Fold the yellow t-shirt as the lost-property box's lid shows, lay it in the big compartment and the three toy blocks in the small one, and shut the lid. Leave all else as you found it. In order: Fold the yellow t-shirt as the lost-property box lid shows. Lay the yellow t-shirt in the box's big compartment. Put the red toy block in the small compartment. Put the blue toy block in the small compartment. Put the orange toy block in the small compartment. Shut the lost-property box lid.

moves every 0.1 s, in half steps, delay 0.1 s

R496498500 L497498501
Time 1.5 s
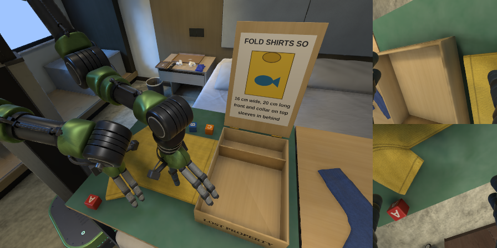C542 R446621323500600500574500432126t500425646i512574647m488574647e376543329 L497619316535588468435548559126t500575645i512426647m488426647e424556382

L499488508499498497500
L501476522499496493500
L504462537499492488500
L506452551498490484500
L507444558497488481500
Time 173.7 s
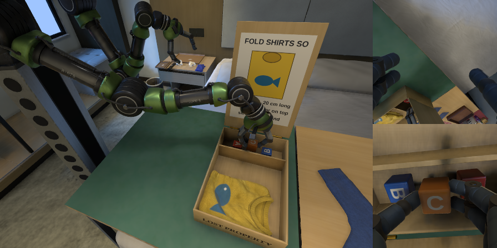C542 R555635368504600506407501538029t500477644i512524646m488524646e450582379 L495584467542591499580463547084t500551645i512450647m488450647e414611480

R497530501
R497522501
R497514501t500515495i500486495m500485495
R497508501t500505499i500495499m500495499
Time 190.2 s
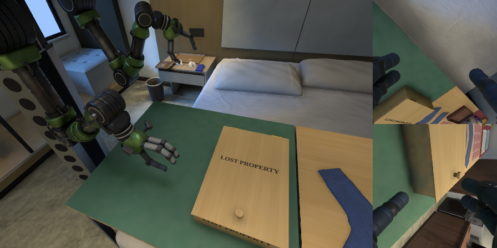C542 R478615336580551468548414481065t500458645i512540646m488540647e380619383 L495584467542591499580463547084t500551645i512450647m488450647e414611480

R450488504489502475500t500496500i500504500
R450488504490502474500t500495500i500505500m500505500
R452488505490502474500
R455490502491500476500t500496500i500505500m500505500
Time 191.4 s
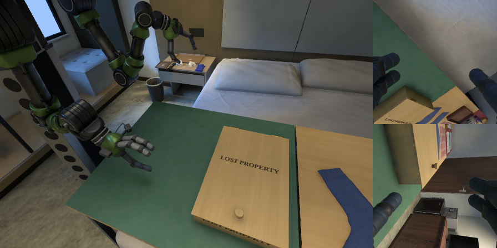C542 R464611337590524464522403491081t500450645i512549646m488549647e354615401 L495584467542591499580463547084t500551645i512450647m488450647e414611480

hold
hold
R498500499
hold
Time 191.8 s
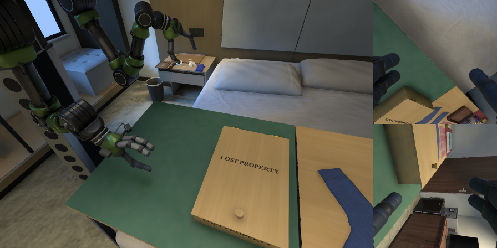C542 R464611336590524464522403491081t500450645i512549646m488549647e354615401 L495584467542591499580463547084t500551645i512450647m488450647e414611480

hold
hold
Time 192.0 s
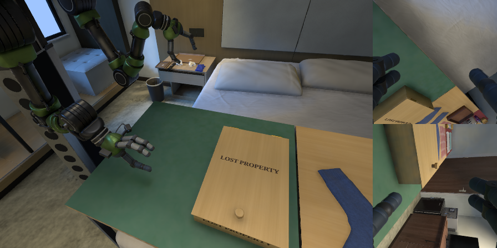C542 R464611336590524464522403491081t500450645i512549646m488549647e354615401 L495584467542591499580463547084t500551645i512450647m488450647e414611480

hold
hold
R499500502
done
